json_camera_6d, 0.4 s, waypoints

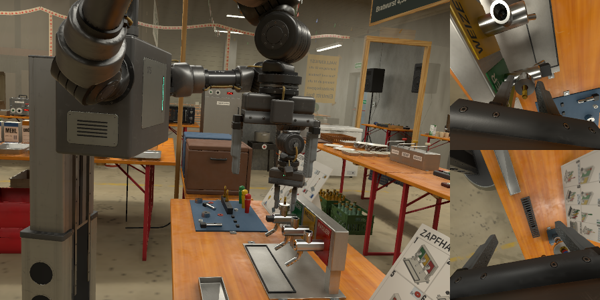R 78 30 634, -7 99 15, 99 5 9, 110. L 195 184 1257, -6 99 15, -93 -11 35, 42. Base. Camera 1287, 7 -99 -15
{"right": {"position": [0.078, 0.030, 0.634], "rotation": [-0.078, -0.155, 0.985, 0.995, 0.054, 0.087], "gripper": 0.110}, "left": {"position": [0.195, 0.184, 1.257], "rotation": [-0.360, 0.116, -0.926, -0.931, -0.113, 0.348], "gripper": 0.042}, "base": [0.000, 0.000, 0.000]}

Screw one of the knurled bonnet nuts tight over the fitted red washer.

{"right": {"position": [0.078, 0.030, 0.634], "rotation": [-0.078, -0.154, 0.985, 0.995, 0.054, 0.087], "gripper": 0.110}, "left": {"position": [0.196, 0.184, 1.257], "rotation": [0.280, 0.162, -0.946, -0.958, -0.021, -0.287], "gripper": 0.042}, "base": [0.000, 0.000, 0.000]}
